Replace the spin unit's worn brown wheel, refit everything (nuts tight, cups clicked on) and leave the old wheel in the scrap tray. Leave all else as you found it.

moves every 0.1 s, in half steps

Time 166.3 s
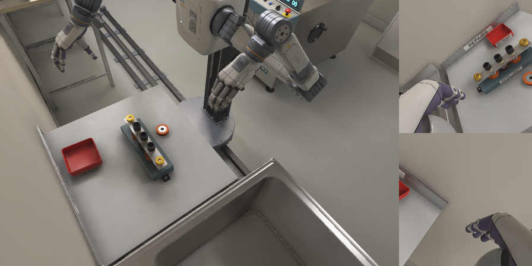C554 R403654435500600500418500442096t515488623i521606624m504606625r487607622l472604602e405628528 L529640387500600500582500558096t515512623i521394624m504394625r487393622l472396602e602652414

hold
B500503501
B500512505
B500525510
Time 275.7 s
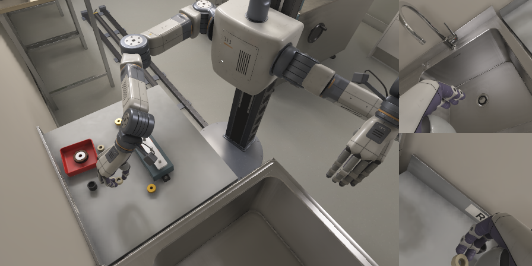C554 R448687342500600500418500443017t516530624i523562625m506561625r490540559l479540553e453642438 L599640333500600500568500573096t515512623i521394624m504394625r487393622l472396602e665653375

R563458572t500513496m500493497l500501498
R565464573
R565466573r499501499l500501499
R560474569
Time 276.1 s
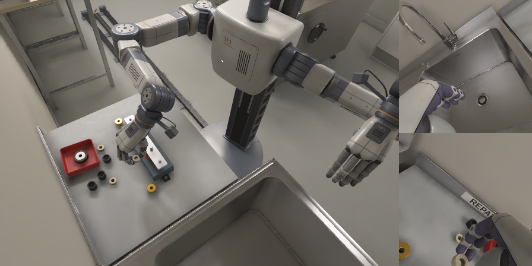C554 R461679357499600499418499443016t516530624i523562625m506561625r490541557l478541551e446638447 L599640333500600500568500573096t515512623i521394624m504394625r487393622l472396602e665653375

R555484562
R539498544r500502499
R523510526
R510512510
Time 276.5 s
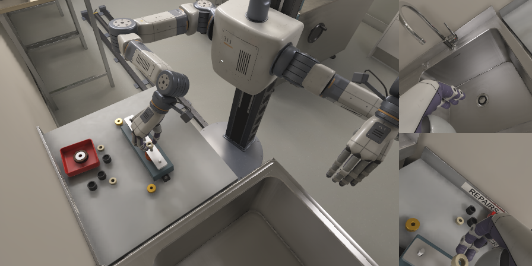C554 R470677367500600500418500443016t516530624i523562625m506561625r490543556l478542551e443637450 L599640333500600500568500573096t515512623i521394624m504394625r487393622l472396602e665653375

hold
R500502500
hold
hold
R500502500
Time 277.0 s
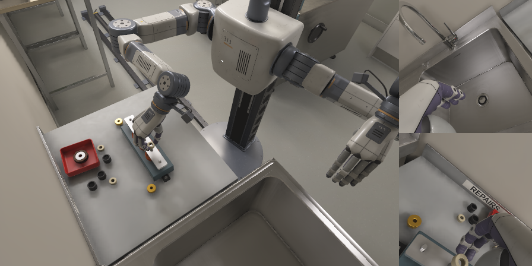C554 R470678367500600500418500443016t516530624i523562625m506561625r490543556l478542551e443637450 L599640333500600500568500573096t515512623i521394624m504394625r487393622l472396602e665653375

R500506500
R500510500
R500510500t499512497
R501510498
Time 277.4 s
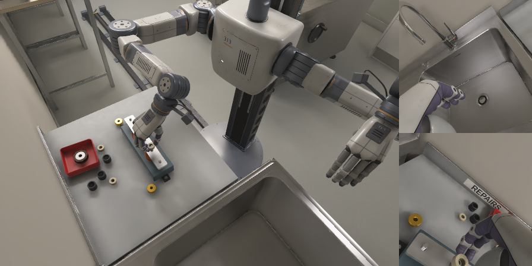C554 R470680367500600500418500443016t516530624i523562625m506561625r490543556l478542551e443638450 L599640333500600500568500573096t515512623i521394624m504394625r487393622l472396602e665653375

R501510498e501512498
R500512500 Le500500500
R500510500
R500510500
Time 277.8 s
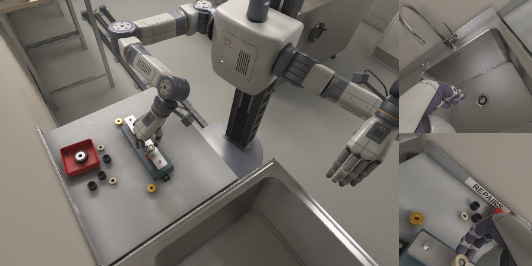C554 R470682367500600500418500443016t515530624i523562625m506561625r490543556l478542551e443639450 L599640333500600500568500573096t515512623i521394624m504394625r487393622l472396602e665652374

R500512500
R500510500
R500510500
R500508500
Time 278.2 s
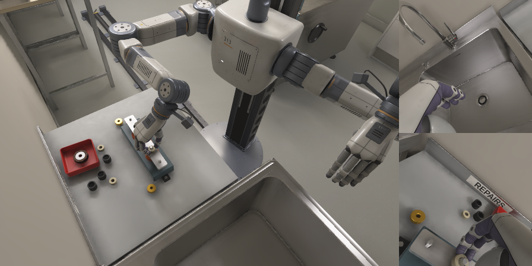C554 R470684367500600500418500443016t515530624i523562625m506561625r490543556l478542551e443640450 L599640333500600500568500573096t515512623i521394624m504394625r487393622l472396602e665653375

hold
hold
hold
R500502500t500507498i500497499m500497498
Rt500501500i500500501m500499500
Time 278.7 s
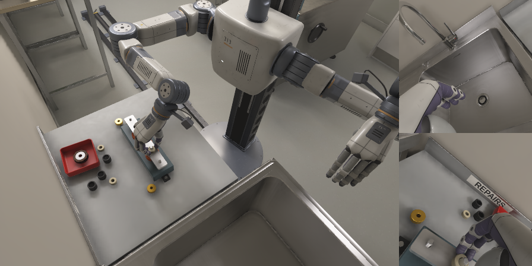C554 R470685367500600500418500443017t515529624i523562625m506561625r490543556l478542551e443641450 L599640333500600500568500573096t515512623i521394624m504394625r487393622l472396602e665653375

Rt500498500i500502500m500502500
R500500500t500496500i500504500m500504500
R500492500t500491500i500509500m500511500r500499502l500499501
R498480499i500509500m500511500r500496504l501497503
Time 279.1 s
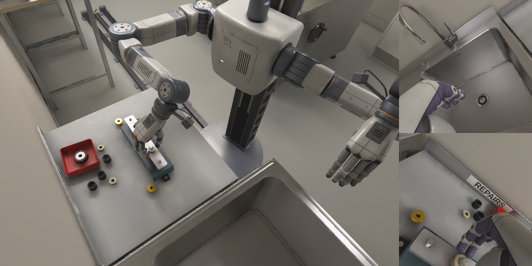C554 R470684367500600500418500443031t515523624i524569626m506569625r490543557l478541552e443640450 L599640333500600500568500573096t515512623i521394624m504394625r487393622l472396602e665653375

R491464495500498500500t500496500i500506500m500507500r500499505l501498505
R480458486i500502500m500502500r500499503l500499503
R460470473500494500500r500501504l500500502e500496500
R443490462500490500500m500499500r500501503l500500502e497506503
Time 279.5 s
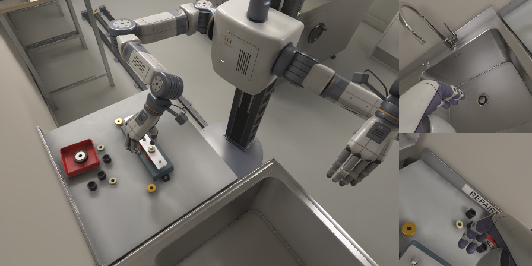C554 R464677363500600500420500440037t515521624i524572626m506573625r490541562l478539556e443637450 L599640333500600500568500573096t515512623i521394624m504394625r487393622l472396602e665652375

R428516455500488500500r500501503
R422532450500488500500r500500502l501500502
R421542449499488502500
R423548448499488502500r500499501l500500502
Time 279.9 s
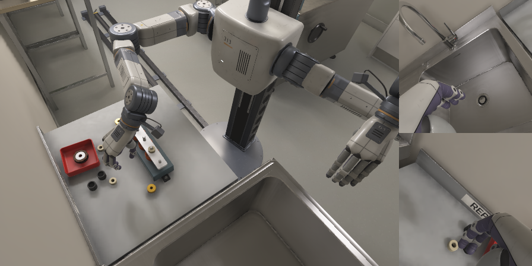C554 R448683352500600501425501434036t515521624i524572626m506572625r490541565l479539558e443641449 L599640333500600500568500573096t515512623i521394624m504394625r487393622l472396602e665653375

R434558454497490500500r500499501l500500502
R445566463497492500500
R465560477499494502500r500499501
R485544490
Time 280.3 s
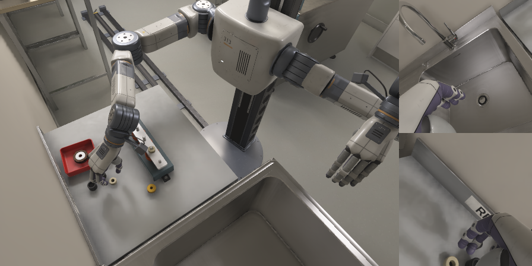C554 R439695346500600501429501430036t515521624i524572626m506572625r490540566l479539560e446647446 L599640333500600500568500573096t515512623i521394624m504394625r487393622l472396602e665653375

R497526497
hold
hold
hold
R501514498t500505500i500494500m500495500
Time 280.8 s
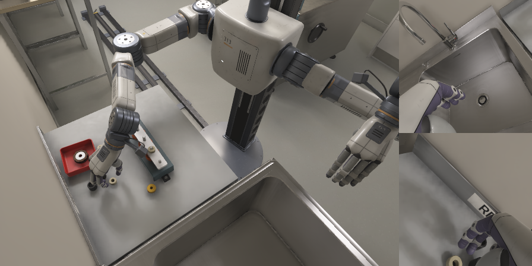C554 R438697346500600500429500430036t515521624i524572626m506572625r490540566l479539560e446649446 L599640333500600500568500573096t515512623i521394624m504394625r487393622l472396602e665653375

R501526498
R501522498i500494500m500495500
R500510500t500504500i500494500m500495500
Rt500504500i500494500m500495500
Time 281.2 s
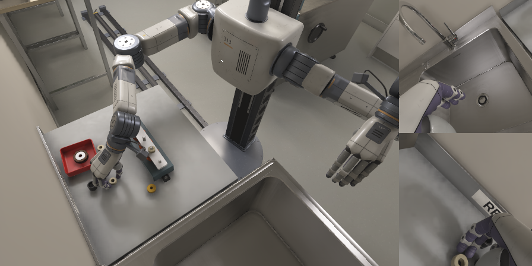C554 R439701345500600500429500430025t515526624i524565626m506566625r490540566l479539560e446650446 L599640333500600500568500573096t515512623i521394624m504394625r487393622l472396602e665653375

Rt500504500i500494500m500495500
R500498500t500504500i500494500m500495500
Rt500499500i500499500m500498500
Rt500506499i499497499m500498499r500500499l500500499
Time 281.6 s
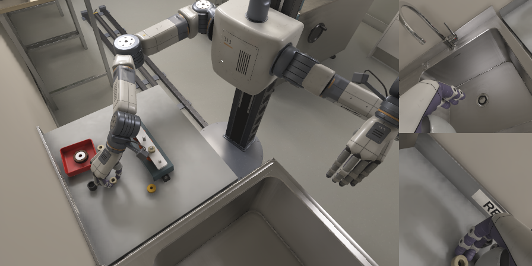C554 R439701346500600500429500430019t515527625i524560626m506561626r490540566l479539560e446650446 L599640333500600500568500573096t515512623i521394624m504394625r487393622l472396602e665653375

Rt501512497i499495498m500497498r500500497l501500497
Rt502517495i499493497m500495497
R500498500t502515495m500494497r500500497l501501497
R500488500t502515495i499491497m500493497r500500497l501500497
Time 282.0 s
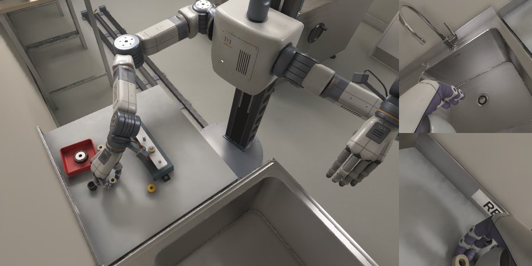C554 R439701346500600500429500430016t515530624i524560625m506562625r490540563l479539557e446650446 L599640333500600500568500573096t515512623i521394624m504394625r487393622l472396602e665653375

R502472501t501514496r500500497l500500498
R510446513500502500500r500500497l500500498
R523428529500504500500
R539424550500508500500t503514496r500501497l500501498
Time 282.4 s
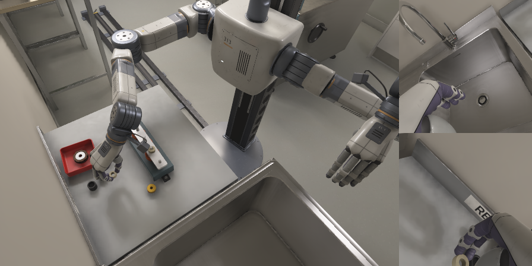C554 R441691348500600500428500431016t514530624i525559625m507562625r490540560l479540554e444645448 L599640333500600500568500573096t515512623i521394624m504394625r487393622l472396602e665653375

R554434570501512498500
R563446582501512498500e474476541
R566458584500514500500r499501499l500501498e477484541
R566468584500514500500
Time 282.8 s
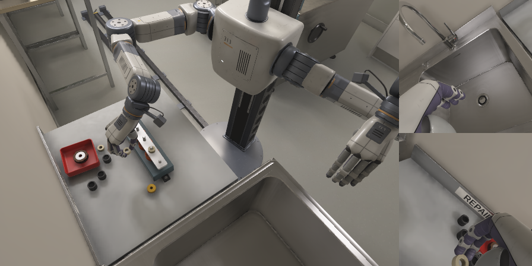C554 R451680362500600500423500436016t515530624i525559625m507561625r490541558l479540553e439639457 L599640333500600500568500573096t515512623i521394624m504394625r487393622l472396602e665653374

R562478579503512500500
R544494556503508500500r500501499
R526510534501506498500
R511514514
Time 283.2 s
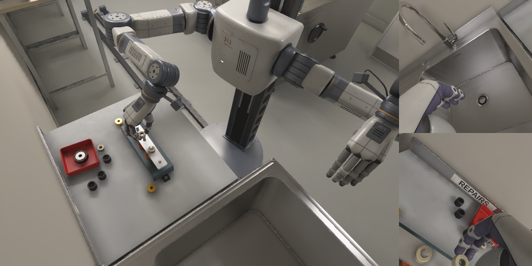C554 R463677377499600499418499443016t515530624i525559625m507561625r490542556l478541551e437638461 L599640333500600500568500573096t515512623i521394624m504394625r487393622l472396602e665653374

hold
hold
hold
hold
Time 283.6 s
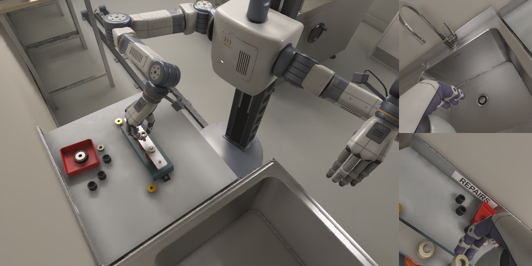C554 R463678377500600500418500443016t515530624i525559625m507561625r490542556l478541551e437638461 L599640333500600500568500573096t515512623i521394624m504394625r487393622l472396602e665653374

R501504498
R501508498
R501510498
R500510500
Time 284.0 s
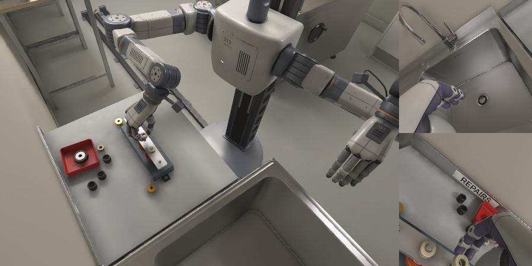C554 R463679377500600500418500443016t515530624i525559625m507561625r490542556l478541551e437639460 L599640333500600500568500573096t515512623i521394624m504394625r487393622l472396602e665653374

R500512500
R500512500t503515496r500501499l500501500
R500512500
R500510500
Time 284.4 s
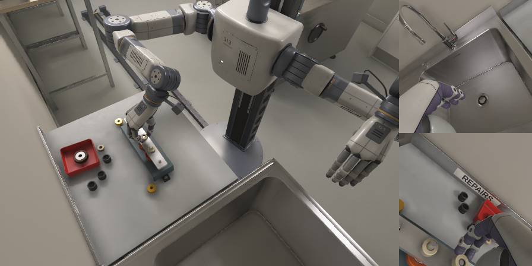C554 R463682377500600500418500443016t515530624i525559625m507561625r490543556l478542551e437640461 L599640333500600500568500573096t515512623i521394624m504394625r487393622l472396602e665653374

R500510500
R501510498
R501510498
R501508498
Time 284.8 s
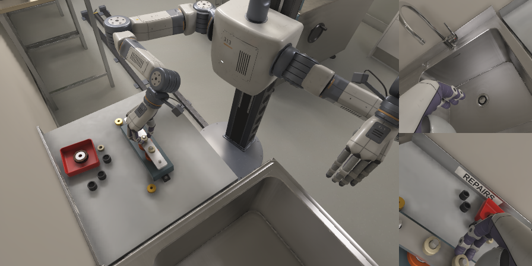C554 R463684377500600500418500443015t515530624i525559625m507561625r490543556l478542551e437641461 L599640333500600500568500573096t515512623i521394624m504394625r487393622l472396602e665653374

R502506501
hold
hold
hold
R501502498t502507498i499495499m500496499
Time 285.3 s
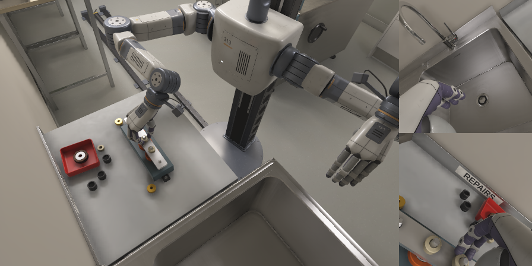C554 R463684377500600500418500443015t515530624i525560626m507561625r490543556l478542551e437641461 L599640333500600500568500573096t515512623i521394624m504394625r487393622l472396602e665653374

Rt500499500i500499500m500499500
Rt500498500i500502500m500502500
Rt500496500i500504500m500504500
R500490500t500491500i501513500m500510500r500499502l500499501
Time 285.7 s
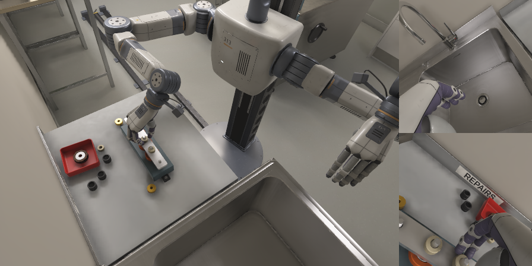C554 R463685377500600500418500443020t515527624i525562626m507564625r490543556l478542551e437642461 L599640333500600500568500573096t515512623i521394624m504394625r487393622l472396602e665653374

R499478502500502500500i499512500m500510500r500498506l501497503
R489464501500514500500t500496500i499507499m500506500r500499504l501498506
R480458499500524500500r500497504l501498505
R474468500500532500500t500501500r500499505l500500502
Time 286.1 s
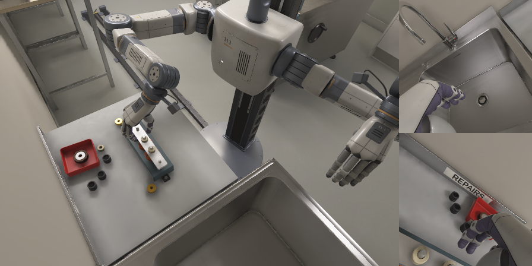C554 R461677377500600500412500453037t515521624i524572625m507573625r490540561l479539556e437638459 L599640333500600500568500573096t515512623i521394624m504394625r487393622l472396602e665653374

R472482500500534500500l500500502e510480485
R469494503500536500500r500501504e510470488
R469500503502536501500e510464490
R470504502502536501500l500500502e512468489
